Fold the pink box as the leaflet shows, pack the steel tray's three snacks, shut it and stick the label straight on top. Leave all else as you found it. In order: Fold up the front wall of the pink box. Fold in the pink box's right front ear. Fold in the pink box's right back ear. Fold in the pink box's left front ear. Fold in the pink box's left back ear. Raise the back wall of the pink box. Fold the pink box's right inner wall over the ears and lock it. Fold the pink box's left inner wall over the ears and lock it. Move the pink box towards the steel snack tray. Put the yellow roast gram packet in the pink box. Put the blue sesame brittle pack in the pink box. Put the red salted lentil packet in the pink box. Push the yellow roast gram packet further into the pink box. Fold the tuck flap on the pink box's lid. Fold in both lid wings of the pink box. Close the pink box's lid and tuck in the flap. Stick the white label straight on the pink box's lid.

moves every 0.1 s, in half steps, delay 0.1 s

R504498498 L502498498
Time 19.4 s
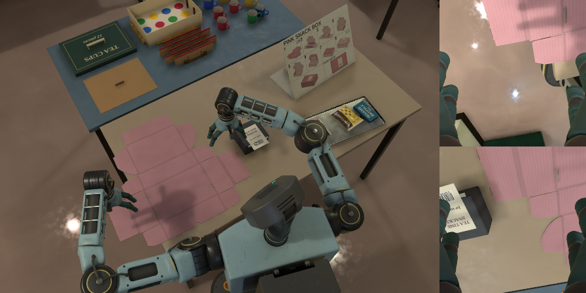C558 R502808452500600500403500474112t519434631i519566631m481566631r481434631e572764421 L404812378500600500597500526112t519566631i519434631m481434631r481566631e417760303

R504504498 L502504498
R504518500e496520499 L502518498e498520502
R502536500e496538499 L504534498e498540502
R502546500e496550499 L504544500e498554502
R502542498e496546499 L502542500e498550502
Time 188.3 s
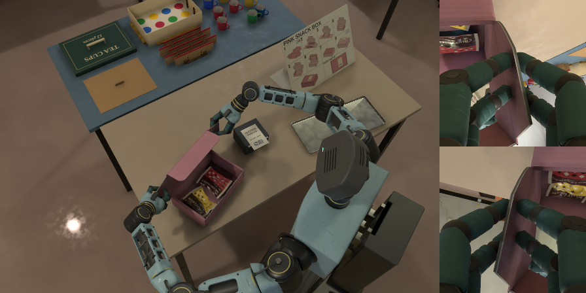C558 R490821466437568462566520427000t518494631i519511631m481510632r481493631e600788469 L441821397517568572410480540000t519507631i519493631m481493631r481507631e474773295

Rt500516492i500477488m500478488r500522487
Li500523487
R504498498498504500500t500514492e502494502 L504498498500496500500
R507498495496510499500 L510498497500490496500
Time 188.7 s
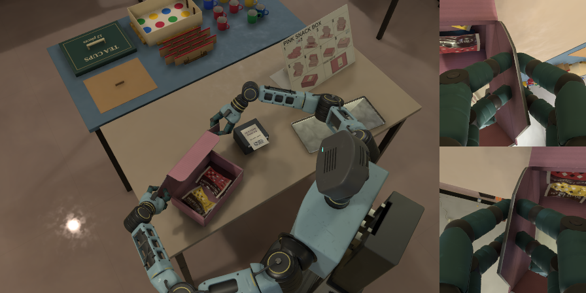C558 R490821466437568462566520427000t518496631i519509631m481509631r481495631e600788469 L440821397517568572410480540000t518507631i519493631m481493631r481507631e474773295

R511498489491522493500 L517498494497476488500
R518498480484538488500 L527498491494462481500
R521498471478552485500 L535498492493448475500
R522498465472562485500 L539498493494440470500
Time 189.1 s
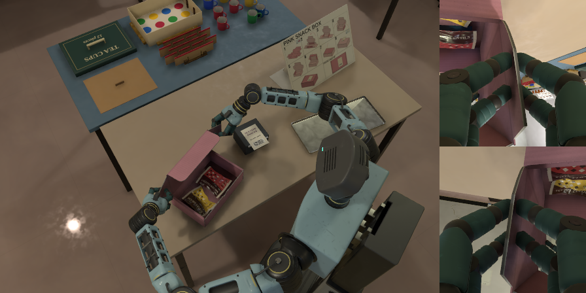C558 R492821465435569468555513418000t518495631i519509631m481509631r481495630e603787470 L443821396511569572404488526000t518507631i519493631m481493631r481507631e475772292

R517498460468566486500 L544498499498436466500e507474471
R513498456465568490500 L547498502502434464500
R504498453463568496500t500514493i500479489r500519489 L545500509506432465500
R500498454464568500500 L544500515510430467500
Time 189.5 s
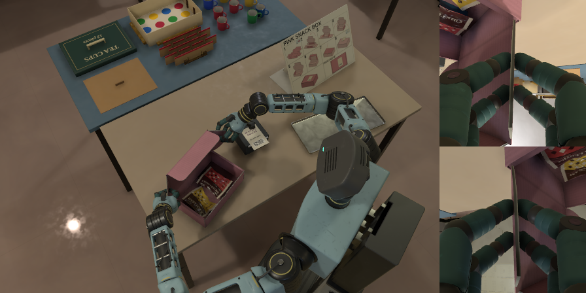C558 R495821459431570481520494402000t518496630i519509631m481509631r481496630e609787470 L449821395496570572401506489000t518506631i519493631m481493631r481506630e477768286

R496500454466568506500 L545502519516432470500
R492502455469566512500 L543502523521434473500
R495504458476558517500i500477487m500477487 L539504519524442483500
R499506462487546524500 L536508514528454495500t500487494m500523487r500482491
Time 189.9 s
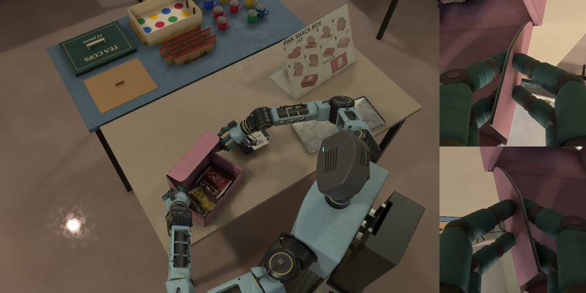C558 R494822452425566497482476405000t518497630i519510631m481510631r481496630e611791468 L455822398479566572415524453000t518505630i519492632m481492631r481505630e477768284

R510512467499530528500 L534514502529470509500
R518518470512514535500t500512494i500477487r500517491 L533520492531486522500
R525526473521504540500 L532528484530496533500
R529534474528500545500 L534534482533502540500
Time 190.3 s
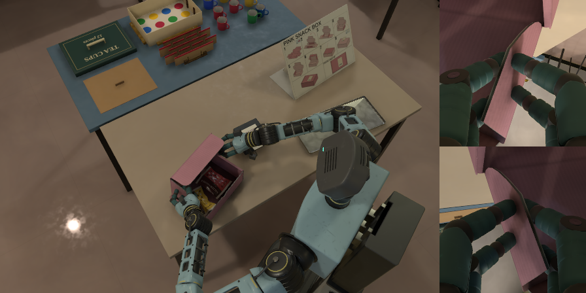C558 R496824448416552512470472409000t518497630i519510632m481510632r481497629e614799463 L460824398462552577423528443000t518505630i519492632m481491632r481505629e480775282

R529538474530498549500 L534540482534502544500
R529542474532498550500 L534546482536502548500
R525542477532498548500 L530546484534502546500
R522540479529498543500 L527544487531502541500e538564501
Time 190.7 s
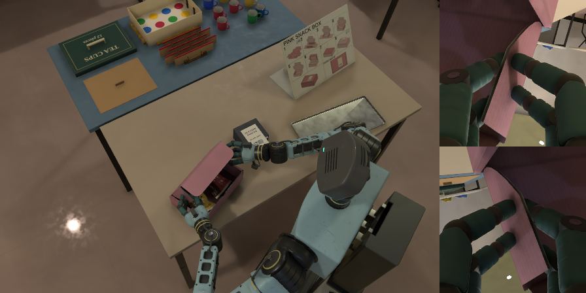C558 R500829445405525518477482405000t518496630i519510632m481510632r481496629e626808452 L464829395452526584417518447000t518505630i519492632m481491632r481505630e487786278

R518536482527498537500 L523540489527502537500t500488495i500525485m500524485r500483491
R516536486521498526500 L519530492520502528500
R515530490t500512495i500476486m500475485r500516492 L516520496
L510508501505502507500
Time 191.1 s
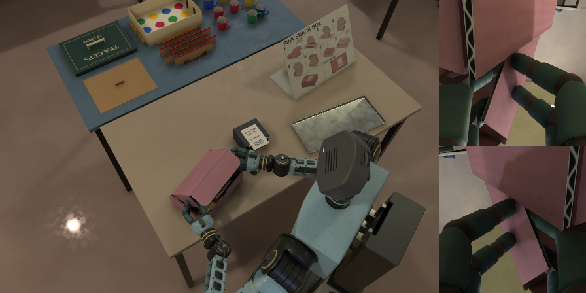C558 R502834443402503520480492402000t518496630i519510632m481510632r481496629e631822421 L467835393450504586414509449000t518505630i519492632m481492631r481505630e492796278

hold
hold
hold
hold
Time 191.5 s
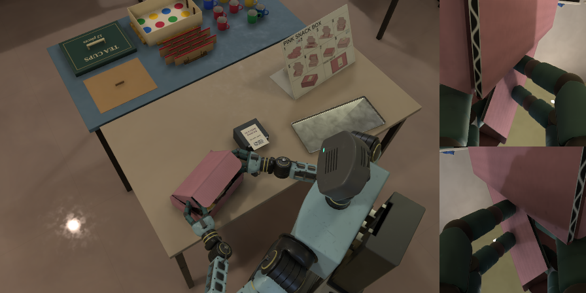C558 R503835442402502520480493402000t518496630i519510631m481510632r481496630e630824411 L468836393450502586414508450000t518505630i519492632m481492631r481505630e493797279

Rt500508497i500482491m500482491r500511495
R503502496t500502499i500495498m500494498r500503499 Lt500489495r500484492
R515500488t500499500i500501500m500501500r500499500
R530500478t500497500i500503500m500503500r500497500
R548500464t500494500i500505499m500505499r500495500
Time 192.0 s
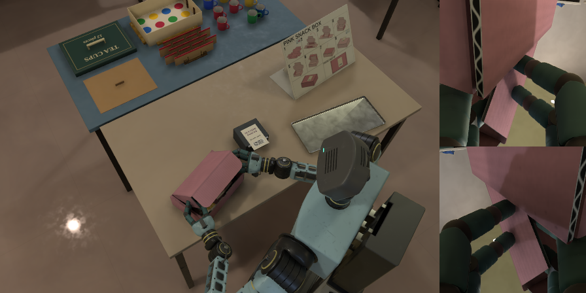C558 R504835441402502520480493402001t518495630i519512632m481512632r481495630e631824410 L468836393450502586414508450000t518505630i519492632m481492631r481505630e493797279

R563498458500498498500t500479500i500517498m500517498r500480500
R570494465503492490500t500470499i500527499m500530497r500465499 Li500526483m500524484
R568488482506486481500t500460498i500528500m500529499r500460499
R557484503509478473500t500476500i500519500m500519500r500476500 Li500525484m500525484
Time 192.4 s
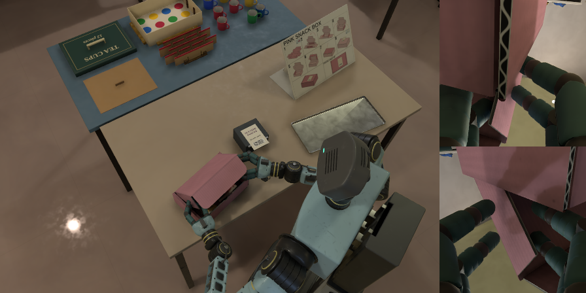C558 R514835435402505518482494402043t518471631i519530631m481531631r481472631e639820404 L468835393450502587414508450000t518506630i519492632m481492631r481505630e493797279

R543484523510474467500t500491500r500490500e537380753
R535486536512472462500t500502501e504358731
R527484537513472460500e480348686
R522478532515472460500e468346647
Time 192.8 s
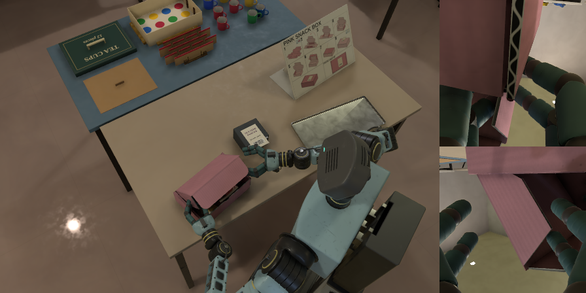C558 R521832438403523504496501400072t518455631i519543631m481544631r481455631e648803442 L468836394450503587414507450000t518506630i519493631m481492631r481505630e493797279

R518474530515472460500e462350614 Lr500485493
R516474530513474460500e464366581
R512470531511476460500r500501500e472394552
R505464526512478462500e478422533
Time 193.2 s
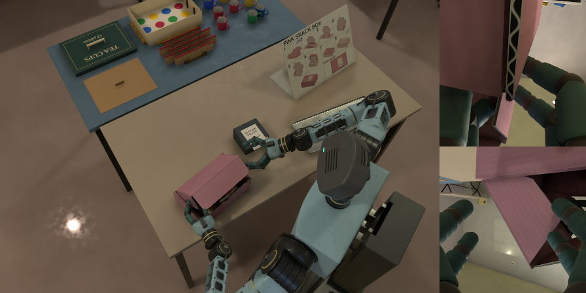C558 R524829443411545492513508401072t518456631i519544631m481545631r481455631e643779464 L468836393450503587414507450000t518506630i519493631m481492631r481505630e493797279

R500460516510476465500e482454520
R497458508510474467500
R493452507511468458500
R487436508514460446500
